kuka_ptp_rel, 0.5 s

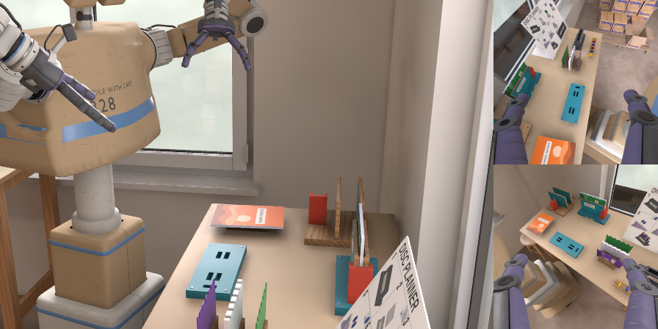R joints 44 123 -20 130 -31 50 -159, 289 -319 1265, 38 64 -67, 76 -63 -17, 126, tips 0 -74 146, 0 74 147. L joints 107 47 -42 138 -79 23 -128, 305 113 1286, 33 -66 -67, -86 -51 7, 126, tips 0 75 146, 0 -74 147. Torso joints 575. Base. Camera 950 -1151 1500, -39 87 -31, 91 41 0

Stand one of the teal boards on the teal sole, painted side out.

R: PTP_REL {A1 0.26, A2 0.07, A3 -0.09, A4 0.14, A5 0.00, A6 0.04, A7 0.09}
L: PTP_REL {A1 0.06, A2 0.09, A3 0.12, A4 0.18, A5 0.04, A6 0.12, A7 0.18}
SET_base({forward 24.1, left -6.8, turn_left -1.43})
